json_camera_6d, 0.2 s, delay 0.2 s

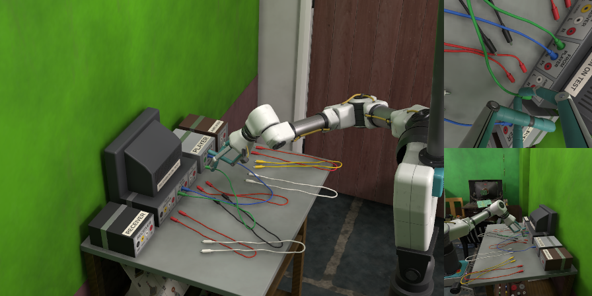R -23 69 2355, -53 55 64, -75 -65 -7, 34, tips 0 53 154, 8 3 199, -7 4 199. Base. Camera 1454, -1 -83 -56
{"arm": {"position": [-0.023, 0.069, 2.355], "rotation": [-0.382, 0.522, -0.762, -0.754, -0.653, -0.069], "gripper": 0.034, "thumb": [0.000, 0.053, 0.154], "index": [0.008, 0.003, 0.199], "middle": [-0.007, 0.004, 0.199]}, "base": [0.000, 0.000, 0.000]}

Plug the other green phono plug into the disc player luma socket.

{"arm": {"position": [-0.002, 0.048, 2.430], "rotation": [-0.400, 0.520, -0.755, -0.752, -0.657, -0.055], "gripper": 0.020, "thumb": [0.000, 0.053, 0.154], "index": [-0.003, 0.000, 0.195], "middle": [0.004, 0.002, 0.195]}, "base": [0.000, 0.000, 0.000]}
